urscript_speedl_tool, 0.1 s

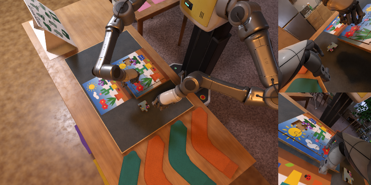R -49 1011 639, 1 100 0, 84 -1 53, 29, tips 15 19 122, 16 82 124, 7 47 80, -11 43 71. L 129 984 480, 0 100 0, 96 0 26, 30, tips 14 -19 122, 17 -83 123, 7 -47 80, -11 -43 71. Base. Camera 1896, 0 87 49, 100 0 0

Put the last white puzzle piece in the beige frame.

speedl(in_tool([0.184, 0.046, -0.002, 0.05, -0.01, -0.69]), a=5) # right
rq_move(182) # right
set_thumb([0.000, 0.000, 0.000]) # right
set_index([0.000, 0.000, 0.000]) # right
set_middle([0.000, 0.000, 0.000]) # right
set_ring([0.000, 0.000, 0.000]) # right
speedl(in_tool([0.145, -0.192, 0.067, 0.05, -0.05, -0.65]), a=5) # left
rq_move(181) # left
set_thumb([0.000, 0.000, 0.000]) # left
set_index([0.000, 0.000, 0.000]) # left
set_middle([0.000, 0.000, 0.000]) # left
set_ring([0.000, 0.000, 0.000]) # left
set_base([0.000, 0.000, 0.00])
